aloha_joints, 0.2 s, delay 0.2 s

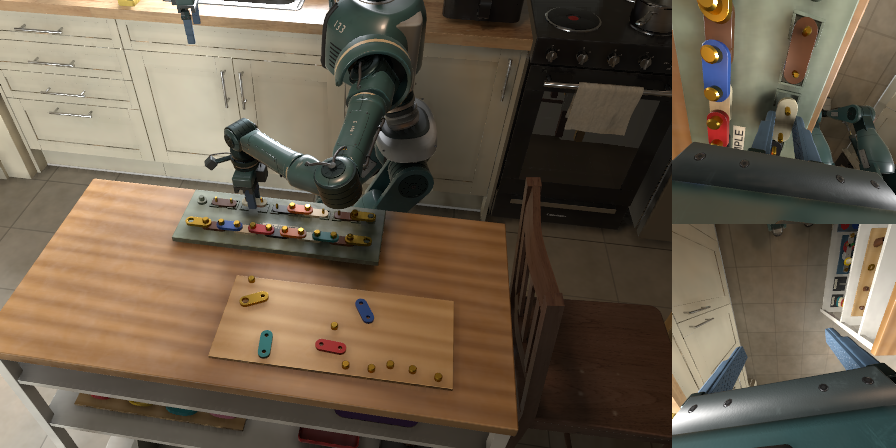R joints 112 33 -99 79 -73 97 -135, 525 -185 269, 0 0 -100, 0 100 0, 110. L joints 56 72 -69 122 -102 86 37, 351 300 46, -4 -3 -100, -20 -98 4, 25. Torso joints 384. Base. Camera 192 1400 1043, -3 -71 -71, -100 5 0
[0.971, 1.260, -1.199, 2.131, -1.774, 1.495, 0.644, 0.23, 1.950, 0.580, -1.725, 1.377, -1.272, 1.687, -2.352, 1.00, 0.384, 0.000, 0.000, 0.000]

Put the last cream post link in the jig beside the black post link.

[0.959, 1.259, -1.205, 2.126, -1.786, 1.479, 0.641, 0.00, 1.949, 0.580, -1.725, 1.377, -1.272, 1.687, -2.353, 1.00, 0.384, 0.000, 0.000, 0.000]
